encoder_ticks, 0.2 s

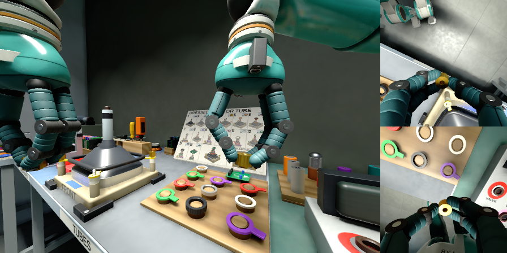R joints 112 67 -61 132 108 -90 -162, 349 -106 153, -7 9 -99, -27 -96 -7, 11, tips 0 -15 145, 12 13 146, -12 14 146. L joints 142 80 -99 133 -70 77 154, 376 177 152, 0 0 -100, 23 97 0, 10, tips 0 14 144, 12 -13 146, -12 -12 146. Torso joints 365. Base. Head -7 2. Camera 182 -11 197, 99 -12 -4, -12 -99 0
3324,2807,1353,3551,3281,1025,206,11,0,-15,145,12,13,146,-12,14,146,3659,2961,918,3566,1248,2922,3799,10,0,14,144,12,-13,146,-12,-12,146,365,0,0,2048,1969,2072

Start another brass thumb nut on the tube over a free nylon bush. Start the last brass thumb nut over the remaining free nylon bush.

3326,2805,1353,3551,3281,1024,208,0,0,-3,140,12,4,143,-12,4,142,3659,2964,918,3568,1247,2922,3798,0,0,4,140,12,-3,142,-12,-4,143,365,2,9,2041,1970,2072
